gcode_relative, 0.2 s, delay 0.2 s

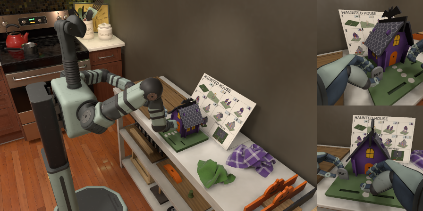R 488 -176 93, 19 68 -71, 96 -27 0, 28, tips 13 19 104, 18 59 106, 3 60 105, -10 60 102. L 524 -56 67, 0 -74 -67, -100 6 -7, 28, tips 12 -20 104, 18 -60 105, 4 -61 105, -10 -65 103. Base. Camera -160 -1091 943, 45 71 -54, 85 -52 3

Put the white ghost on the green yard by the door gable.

T1 G91 G1 X-2.3 Y54.1 Z6.3 A0.0 B0.0 C2.1 S28.1
T2 G91 G1 X-14.8 Y48.3 Z3.5 A0.4 B0.3 C0.4 S28.0
T2 M100 (ring) 0.0 1.4 -1.0
